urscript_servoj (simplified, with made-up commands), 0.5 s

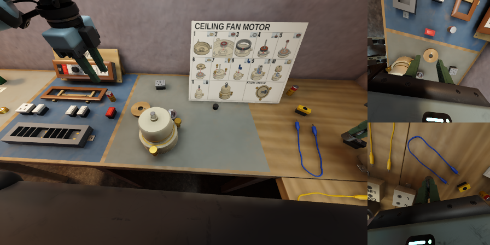R joints 115 86 -72 112 94 -101 81, 407 -476 945, 1 0 -100, 82 57 0, 7. L joints 140 50 -92 97 -76 101 -40, 519 282 1025, 0 1 -100, 100 2 0, 42. Torso joints 355. Base. Camera 203 5 1245, 57 4 -82, 6 -100 0
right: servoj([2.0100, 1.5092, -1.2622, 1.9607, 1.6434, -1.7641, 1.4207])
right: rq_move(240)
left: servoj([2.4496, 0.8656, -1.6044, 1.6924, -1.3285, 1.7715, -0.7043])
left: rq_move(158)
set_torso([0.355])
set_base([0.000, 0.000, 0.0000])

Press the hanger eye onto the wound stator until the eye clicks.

right: servoj([2.1938, 1.3236, -1.3403, 2.1124, 1.7545, -1.8187, 1.3354])
right: rq_move(255)
left: servoj([2.4467, 0.8662, -1.6010, 1.6929, -1.3300, 1.7725, -0.7038])
